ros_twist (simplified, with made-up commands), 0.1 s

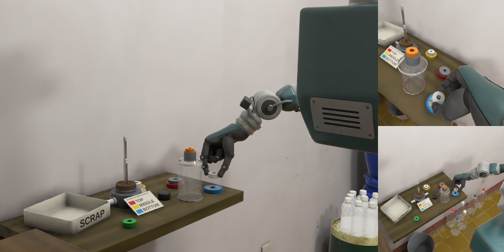R 508 -129 54, -12 39 -91, 95 31 1, 13, tips 15 27 124, 15 64 125, 7 45 62, -10 43 56, -22 42 51. Base. Camera -334 798 412, 70 -69 -19, -70 -71 0

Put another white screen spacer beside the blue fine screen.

twist: {linear: {x: 0.005, y: 0.009, z: -0.075}, angular: {x: 0.00, y: 0.00, z: 0.00}}
gripper: {position: 0.000}
thumb: {thumb_x: 0.000, thumb_y: 0.000, thumb_z: 0.000}
index: {index_x: 0.000, index_y: 0.000, index_z: 0.000}
middle: {middle_x: 0.000, middle_y: 0.000, middle_z: 0.000}
ring: {ring_x: 0.000, ring_y: 0.000, ring_z: 0.000}
little: {little_x: 0.000, little_y: 0.000, little_z: 0.000}
cmd_vel: {linear: {x: 0.000, y: 0.000}, angular: {z: 0.00}}
